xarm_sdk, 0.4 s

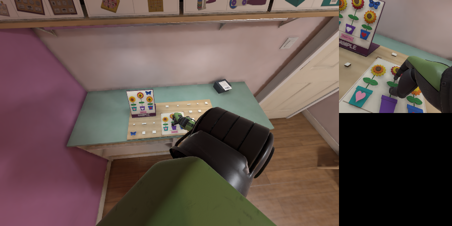R 385 -399 30, 24 17 -96, 72 -69 5, 13, tips 15 26 124, 15 66 125, 6 44 70, -10 41 63. Base. Head -46 57. Camera 98 -51 867, 37 -39 -84, -72 -69 0
arm.set_servo_cartesian([385.0, -399.3, 30.3, 176.7, -16.6, 47.4])
arm.set_gripper_position(119)
arm.move_thumb(15.1, 26.2, 124.2)
arm.move_index(14.9, 65.5, 125.2)
arm.move_middle(6.3, 43.7, 69.7)
arm.move_ring(-9.8, 41.2, 62.6)
base.move(0.0, 0.0, 0.0)
head.move(-46.3, 57.5)

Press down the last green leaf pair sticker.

arm.set_servo_cartesian([383.0, -397.7, 39.0, 176.4, -16.9, 48.1])
arm.set_gripper_position(116)
arm.move_thumb(15.1, 27.2, 124.2)
arm.move_index(14.6, 67.0, 125.0)
arm.move_middle(6.3, 43.6, 72.9)
arm.move_ring(-9.8, 40.2, 65.6)
